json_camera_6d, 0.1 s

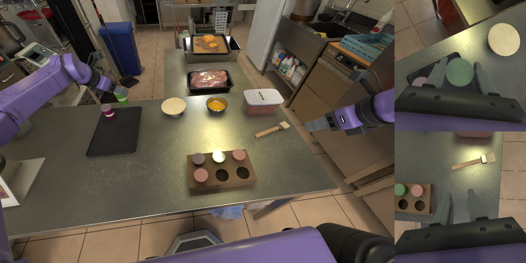R 361 -21 458, -17 18 97, 94 -26 21, 30. L -347 -184 675, 30 9 95, 87 38 -31, 50. Base. Head -10 51. Camera 575, 0 -63 -77
{"right": {"position": [0.361, -0.021, 0.458], "rotation": [-0.289, -0.949, 0.126, 0.942, -0.259, 0.214], "gripper": 0.030}, "left": {"position": [-0.347, -0.184, 0.675], "rotation": [0.393, -0.919, -0.034, 0.870, 0.384, -0.310], "gripper": 0.050}, "base": [0.000, 0.000, 0.000], "head": [-0.167, 0.886]}

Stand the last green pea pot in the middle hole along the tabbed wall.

{"right": {"position": [0.362, -0.021, 0.458], "rotation": [-0.289, -0.949, 0.126, 0.942, -0.259, 0.213], "gripper": 0.030}, "left": {"position": [-0.280, -0.144, 0.640], "rotation": [0.392, -0.919, -0.031, 0.868, 0.381, -0.319], "gripper": 0.044}, "base": [0.000, 0.000, 0.000], "head": [-0.166, 0.886]}
